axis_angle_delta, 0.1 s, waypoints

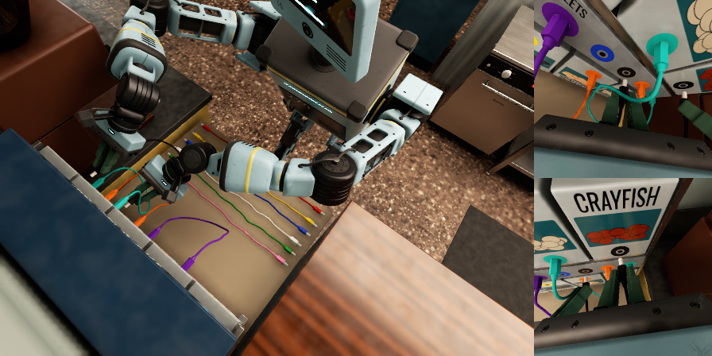R 682 -256 258, 71 -13 -70, -1 -98 18, 14. L 681 -170 186, 72 -45 -53, -1 -77 64, 14. Base. Camera 734 234 899, -39 -23 -89, -61 79 7

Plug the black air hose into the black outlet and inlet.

right position: 1.3 -0.1 0.0; gripper: 0.0
left position: 1.4 0.0 0.0; rotation: 0.01 0.82 0.57 0.3; gripper: 0.0
base: 0.0 0.0 0.0
